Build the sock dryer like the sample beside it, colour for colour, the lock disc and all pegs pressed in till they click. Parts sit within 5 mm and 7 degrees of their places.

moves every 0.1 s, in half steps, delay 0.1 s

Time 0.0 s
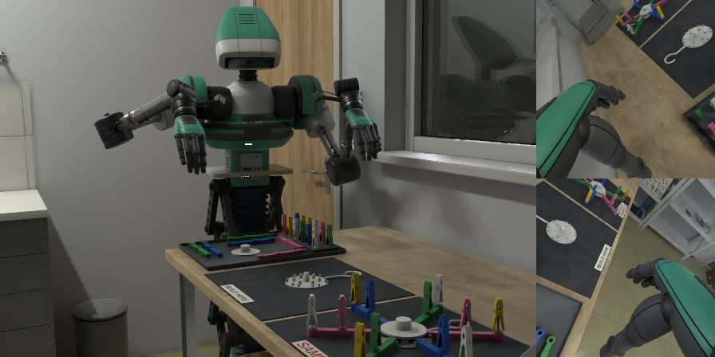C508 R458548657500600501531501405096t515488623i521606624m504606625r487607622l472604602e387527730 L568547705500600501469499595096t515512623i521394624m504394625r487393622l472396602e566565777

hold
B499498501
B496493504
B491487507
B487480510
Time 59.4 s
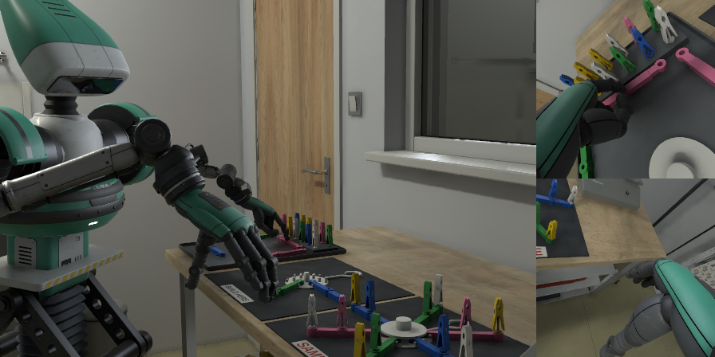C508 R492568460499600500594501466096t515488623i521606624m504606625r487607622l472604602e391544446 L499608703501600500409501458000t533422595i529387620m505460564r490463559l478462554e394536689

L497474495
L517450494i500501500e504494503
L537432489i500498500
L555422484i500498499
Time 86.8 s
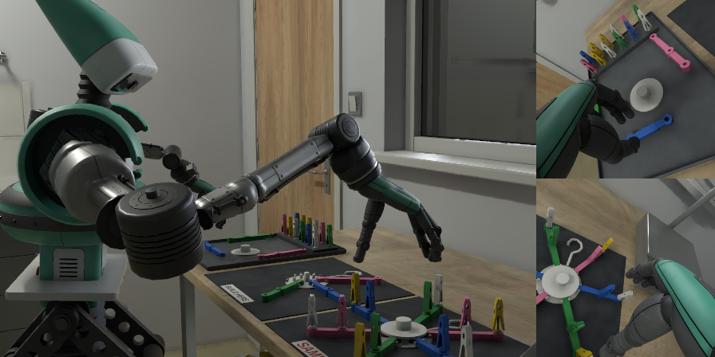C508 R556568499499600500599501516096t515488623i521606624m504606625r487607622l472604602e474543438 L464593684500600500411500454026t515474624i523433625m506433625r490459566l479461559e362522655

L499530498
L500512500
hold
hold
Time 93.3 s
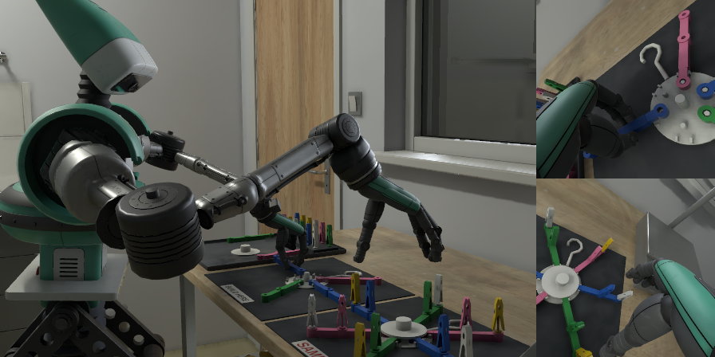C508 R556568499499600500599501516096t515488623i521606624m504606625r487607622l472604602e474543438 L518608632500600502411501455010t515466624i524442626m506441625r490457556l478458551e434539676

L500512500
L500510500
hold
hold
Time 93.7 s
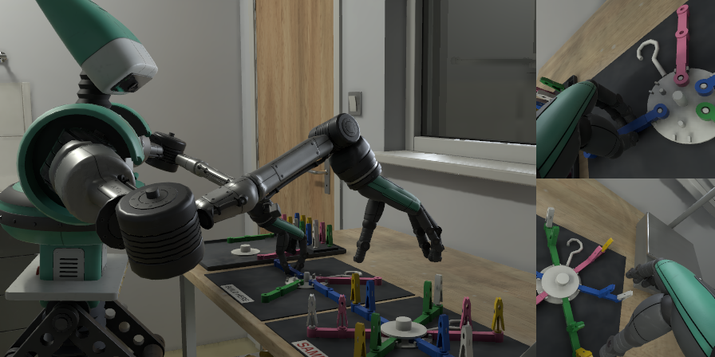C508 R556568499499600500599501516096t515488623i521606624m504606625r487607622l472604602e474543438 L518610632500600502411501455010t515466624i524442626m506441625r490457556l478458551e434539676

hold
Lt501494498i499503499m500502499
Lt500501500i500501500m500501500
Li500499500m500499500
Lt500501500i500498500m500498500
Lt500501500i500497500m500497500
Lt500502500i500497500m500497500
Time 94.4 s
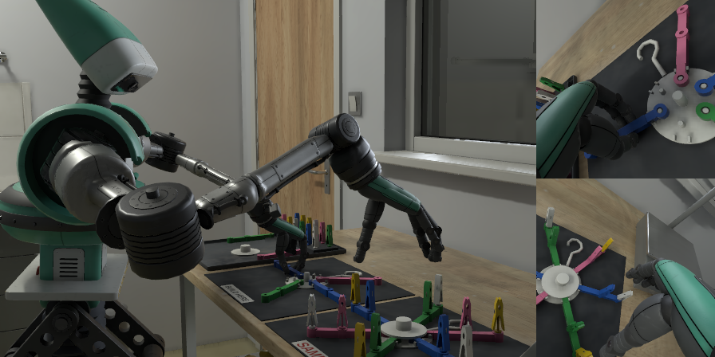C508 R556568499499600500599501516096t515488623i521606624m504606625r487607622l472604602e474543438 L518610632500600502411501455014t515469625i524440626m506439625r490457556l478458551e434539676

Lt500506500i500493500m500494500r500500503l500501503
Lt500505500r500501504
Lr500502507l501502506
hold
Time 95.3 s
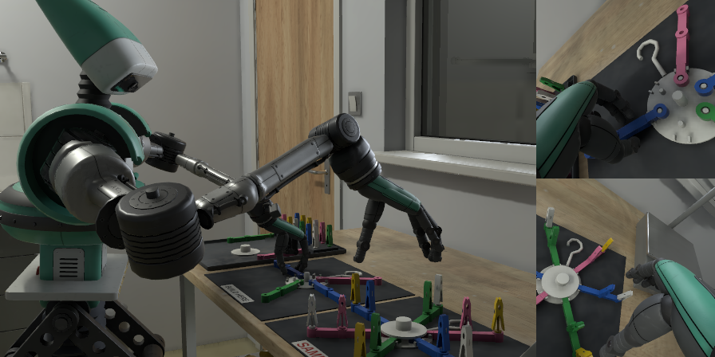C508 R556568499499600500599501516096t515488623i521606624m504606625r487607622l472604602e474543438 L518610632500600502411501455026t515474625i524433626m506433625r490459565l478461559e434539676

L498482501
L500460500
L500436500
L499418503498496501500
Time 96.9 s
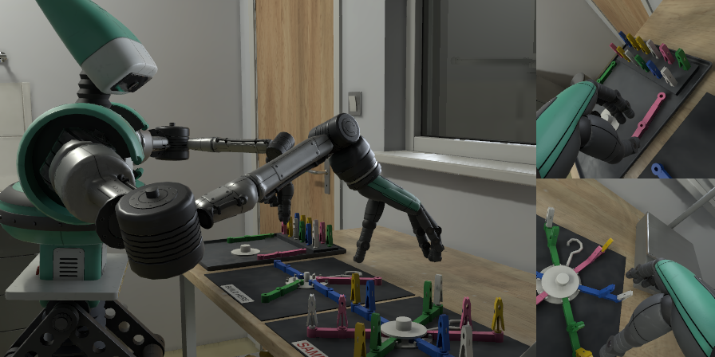C508 R556568499499600500599501516096t515488623i521606624m504606625r487607622l472604602e474543438 L514583665500600499513499401026t515474625i524433626m506433625r490460566l479461559e439533675

L494528552502444499500
L495546536500460500500
L498560519500478500500
L500558509500492500500
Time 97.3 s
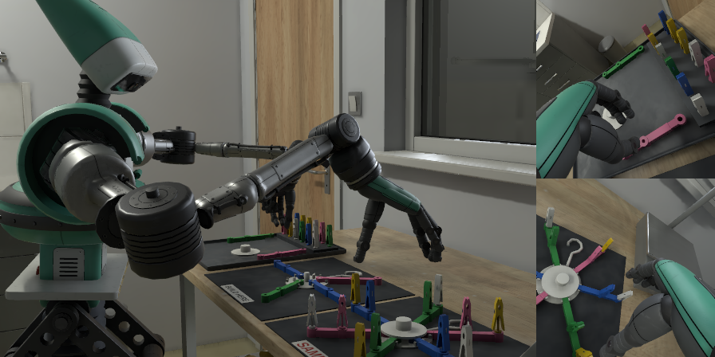C508 R556568499499600500599501516096t515488623i521606624m504606625r487607622l472604602e474543438 L513593675500600500549500413026t515474625i524433626m506433625r490460566l479461559e444537673

L499544503
L500526500e504500498
L499510498500500500500
L500500500
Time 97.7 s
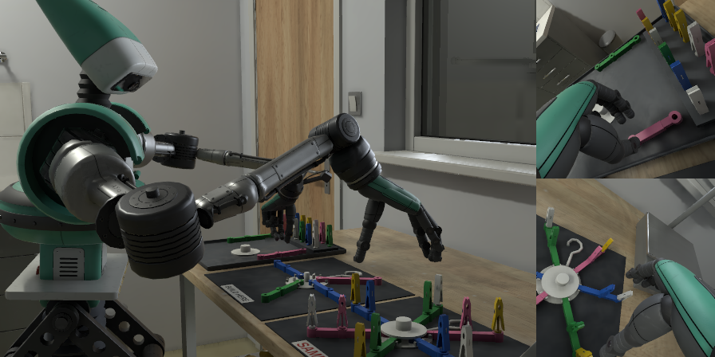C508 R556568499499600500599501516096t515488623i521606624m504606625r487607622l472604602e473543438 L513599675500600500550500414026t515474625i524433626m506433625r490460566l479461559e444538672

hold
hold
L504506500499500498500
L507514501496500497500
L509526500494500496500
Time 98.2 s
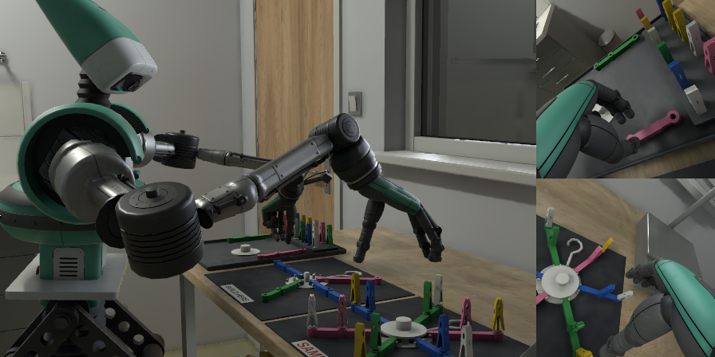C508 R556568499499600500599501516096t515488623i521606624m504606625r487607622l472604602e473543438 L514601675501600499550498414026t515474625i524433626m506433625r490460566l479461559e445539672

L509534500494498496500
L506534499
L502528499499500498500
L502518499
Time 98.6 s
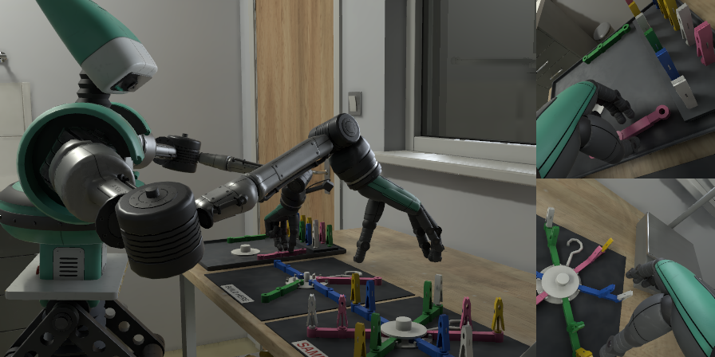C508 R556568499499600500599501516096t515488623i521606624m504606625r487607622l472604602e473543438 L515608675503600496551495414026t515474625i524433626m506433625r490460566l479461559e446541671

L500510500
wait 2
L500500500
hold
Lt500496500i500504500m500503500
Lt500494500i500506500m500505500
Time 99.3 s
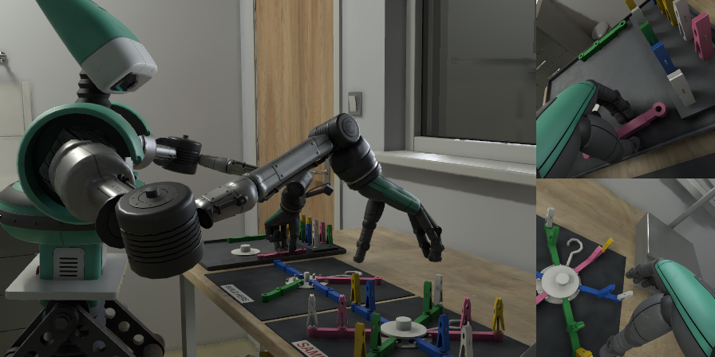C508 R556568499499600500599501516096t515488623i521606624m504606625r487607622l472604602e473543438 L515609675503600496551495414026t515474625i524433626m506433625r490460566l479461559e446541671

Lt500494500i500507500m500505500
Lt500495500i500507500m500505500
Lt500495500i500507499m500505500
Lt500495500i500508499m500505500
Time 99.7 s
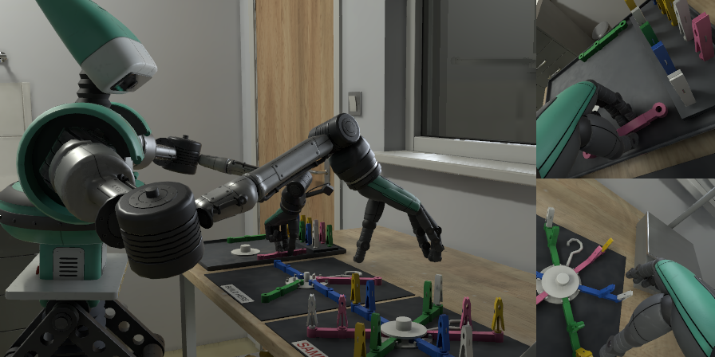C508 R556568499499600500599501516096t515488623i521606624m504606625r487607622l472604602e473543438 L515609675503600496551495414014t515468625i524439626m506439625r490460566l479461559e446541671

Lt500498499i499503499m500501500
Lt501493498i499504499m500502499l500500499
Lt501488496i498505498m500504498r500500497l500500497
Lt502486495i499507497m500505497
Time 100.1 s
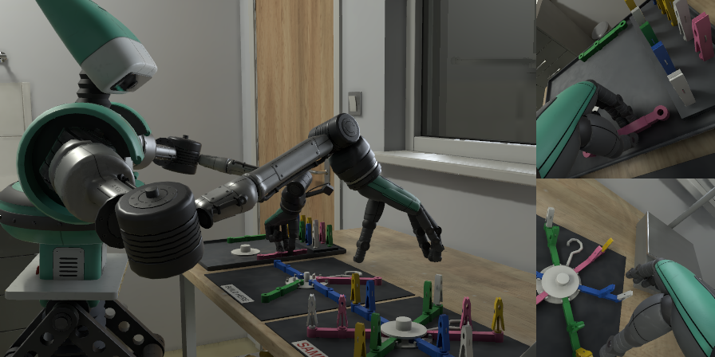C508 R556568499499600500599501516096t515488623i521606624m504606625r487607622l472604602e473543438 L516609675503600496551495414011t515467625i524442626m506441626r490460566l479461559e446541671

Lr500500497l501500497
L498494501t501488496r500500497l501499498
L498484501m499505498l501499498
L500466500r500500497l500500498
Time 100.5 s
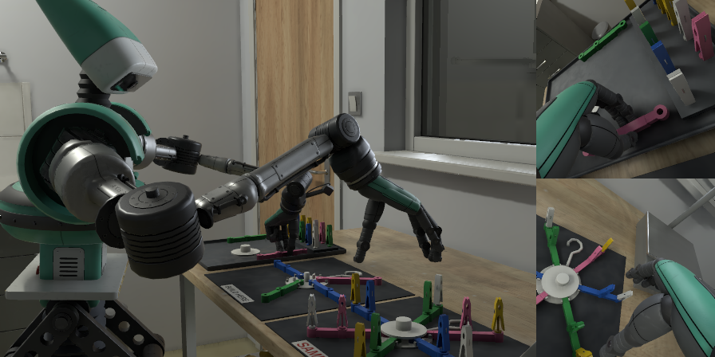C508 R556568499499600500599501516096t515488623i521606624m504606625r487607622l472604602e473543438 L515609675503600496551495414010t515466624i525442626m507441625r490460561l479460555e446541671

L499446498501500502500
L498424496504502503500t502488497r500499497l500500498
L499410489506502504500
L496418469506508504500e505464502
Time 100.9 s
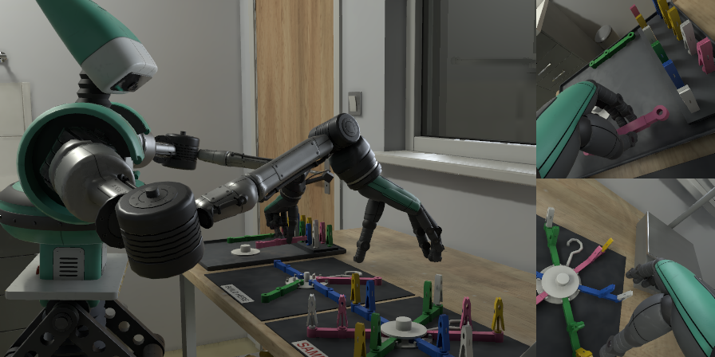C508 R556568499499600500599501516096t515488623i521606624m504606625r487607622l472604602e473543438 L515595675502600497550497413010t515466624i525442626m506441625r490459558l478460553e445537672

L493436445504516503500r500499498l500499499e507448501
L486462420504524503500e506452499
L481482398501530502500e514466493
L481496387501532502500t503488496r500499499l500499499e522478490
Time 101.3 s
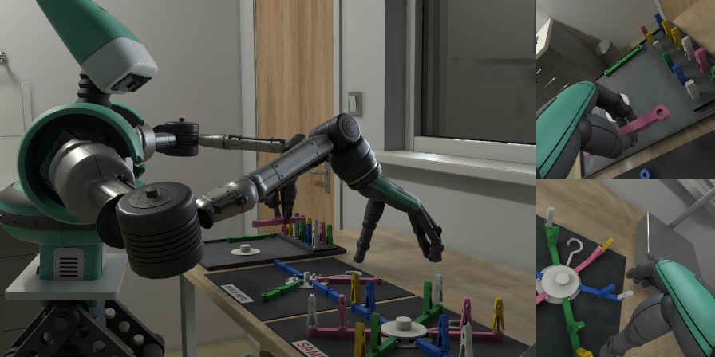C508 R556568499499600500599501516096t515488623i521606624m504606625r487607622l472604602e474543438 L514584664500600501540500408010t515466624i525442626m506441625r490458556l478459552e446529672

L481500383499534503500e529486486
L480500381499534503500e537486480
L482500380498534501500e546472471
L483508388498532501500e552458461
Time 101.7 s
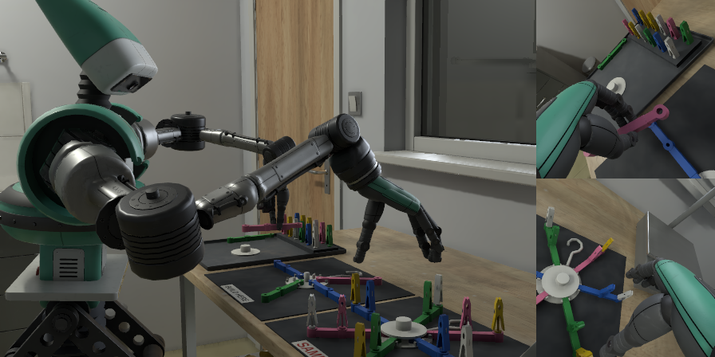C508 R556568499499600500599501516096t515488623i521606624m504606625r487607622l472604602e474543438 L509583635500600501513501401010t515466624i525442626m506441625r490457556l478458551e455523667

L483520401499530503500e552452457
L486536427498522501500e546462458
L491556453498514501500e535488467
L496568478e528514475
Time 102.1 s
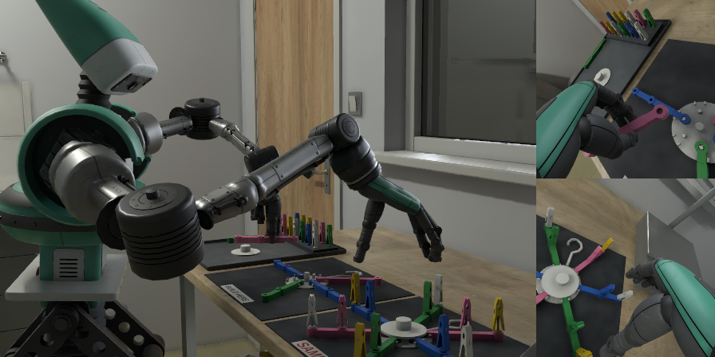C508 R556568499499600500599501516096t515488623i521606624m504606625r487607622l472604602e474543438 L506589616500600502494502400010t515466624i525442626m506441625r490457556l478458551e465516659

L499572494e519528489
L500556500
L500538500
L500514500
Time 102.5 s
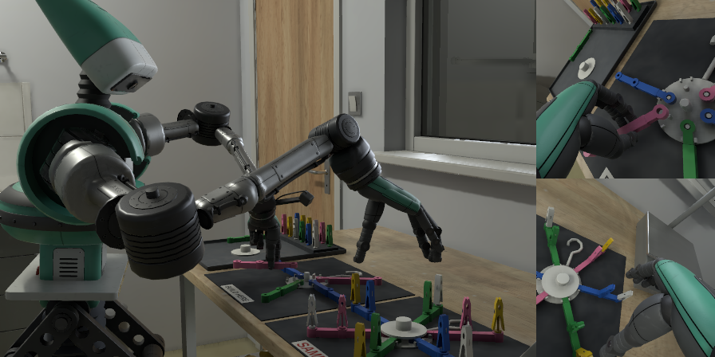C508 R556568500499600500599501516096t515488623i521606624m504606625r487607622l472604602e474543438 L505603615499600501492501400010t515466624i525442626m506441625r490457556l478458551e468521656

hold
hold
hold
L503500501500498500500
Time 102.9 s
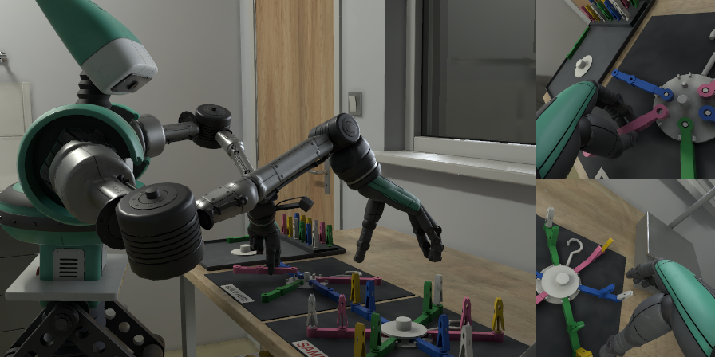C508 R556568499499600500599501516096t515488623i521606624m504606625r487607622l472604602e474543438 L505604615499600501492501400010t515466624i525442626m506441625r490457556l478458551e468522656

L504502500498496501500
L503504501498496501500
L501508502498496501500
L500512500
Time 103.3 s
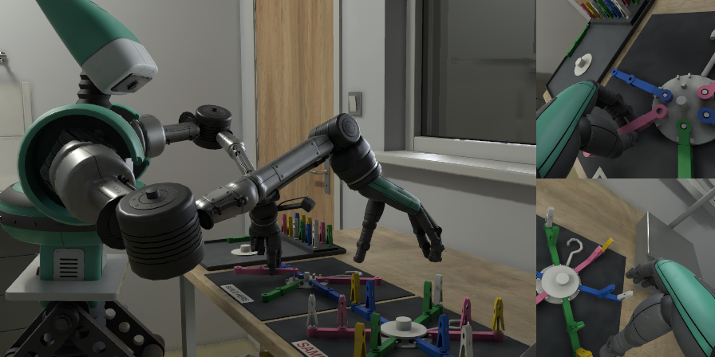C508 R556568499499600500599501516096t515488623i521606624m504606625r487607622l472604602e474543438 L506605615499600500494500400010t515466624i525442626m506441625r490457556l478458551e468522656

L500514500
L500514500
L500512500
L500510500
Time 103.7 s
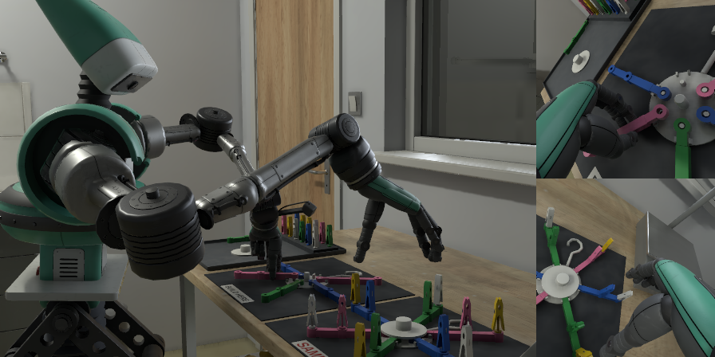C508 R556568499499600500599501516096t515488623i521606624m504606625r487607622l472604602e474543438 L506608615498600500495499400010t515466624i525442626m506441625r490457556l478458551e469524656

L500508500
L500506500
hold
hold
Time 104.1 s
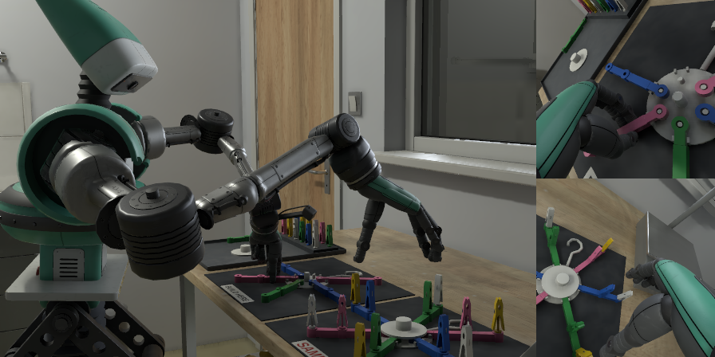C508 R556568499499600500599501516096t515488623i521606624m504606625r487607622l472604602e474543438 L506610615498600500495500400010t515466624i525442626m506441625r490457556l478458551e469525656

Lt501491498i498505499m500505498
Lt500497499i499502499m500502499
Lt500501500i500499500m500499500
Lt500501500m500498500
Lt500502500i500498500m500498500
Lt500502500i500498500m500497500
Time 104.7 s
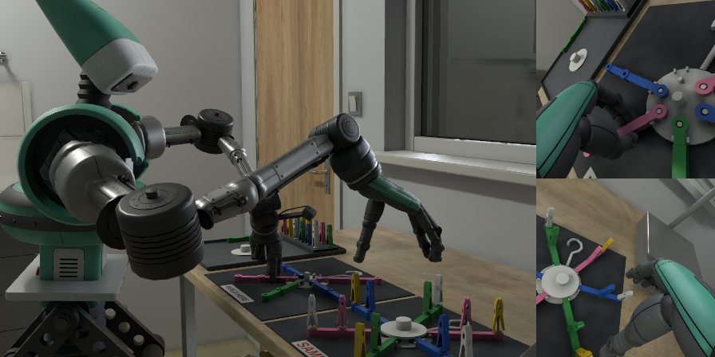C508 R556568499499600500599501516096t515488623i521606624m504606625r487607622l472604602e474543438 L506610615498600500495499400013t515468624i524440626m506439625r490457556l478458551e469525656

Lt500505500i500493500m500495500r500501502l500501501
Lt500505500i500493500m500495500r500503503
Li500494500r500501506l501502505
Lr500501504l501501503
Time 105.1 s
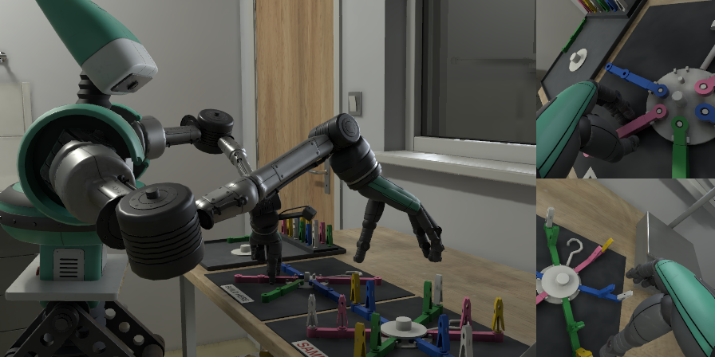C508 R556568499499600500599501516096t515488623i521606624m504606625r487607622l472604602e474543438 L506610615498600500495499400025t515473624i524433626m506433625r490460559l478460553e469525656

Li500499500l501501506
Lr500500502
Lr500500502l500501504
L498498501r500500502l500500502
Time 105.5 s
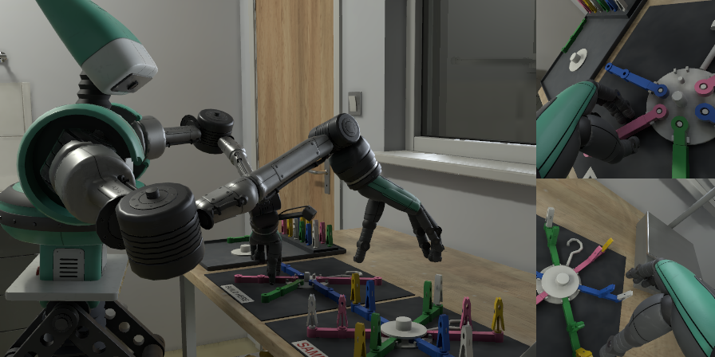C508 R556568499499600500599501516096t515488623i521606624m504606625r487607622l472604602e474543438 L506610615498600500495499400026t515474624i524433626m506433625r490460563l479461559e469525656

L498496501r500500502
L500488500r500500502
L500476500r500500502
L500452500e490474507
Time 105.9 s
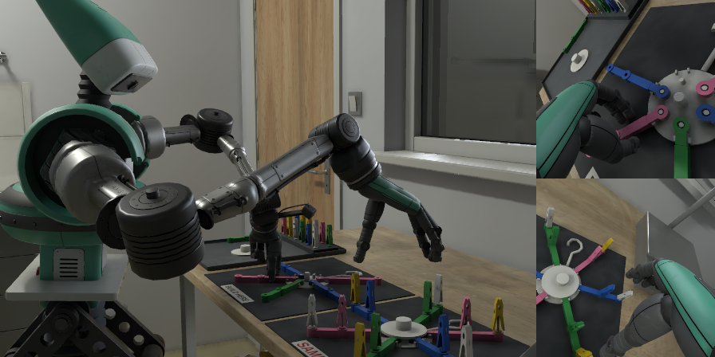C508 R556568499499600500599501516096t515488623i521606624m504606625r487607622l472604602e474543438 L506608615498600500495499400026t515474624i524432626m506433625r490460565l479461560e469524656

L498430501501500497500e485460510
L497414508
L495412522502498499500
L491428546500494500500
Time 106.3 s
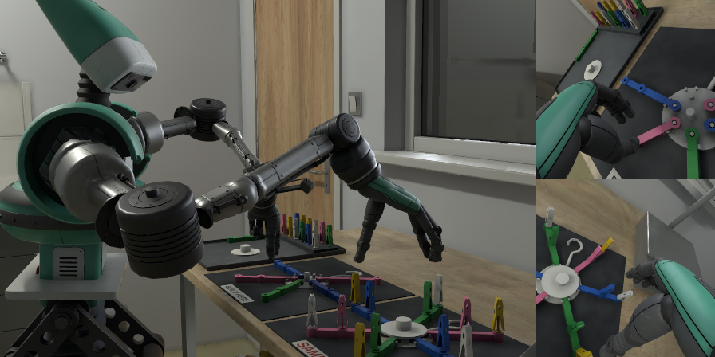C508 R556568499499600500599501516096t515488623i521606624m504606625r487607622l472604602e473543438 L506592616500600500495500400026t515474624i524432626m506433625r490460566l479461560e465517658

L488452572500490500500
L485476596500488500500
L482492613500486500500e414514551
L480500619500486500500e412516543
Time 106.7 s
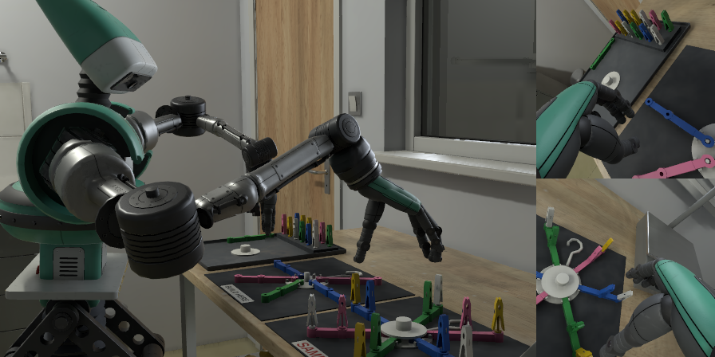C508 R556568499499600500599501516096t515488623i521606624m504606625r487607622l472604602e473543438 L503583633500600499503499400026t515474624i524432626m506433625r490460566l479461560e452515668

L480500619503486501500
L480500619503484501500
L481500621502484499500
L481500621502484499500
